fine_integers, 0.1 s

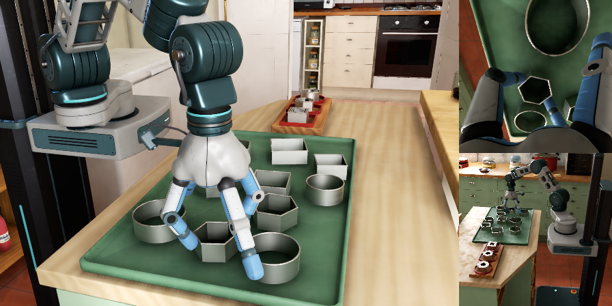R 485 -393 42, 0 0 -100, 74 68 0, 56, tips 0 -38 157, 123 0 139, 0 37 157, -123 0 139. Base. Camera 673 -891 383, -29 88 -38, 95 30 -3
48510,-39303,4193,12648,28735,15,5605,0,-3769,15737,12282,0,13924,0,3736,15749,-12291,0,13920,0,0,0

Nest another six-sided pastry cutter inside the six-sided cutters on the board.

48505,-39308,4194,12650,28732,16,4040,0,-3039,15483,11678,0,14437,0,2497,15374,-11591,0,14520,12,0,-2
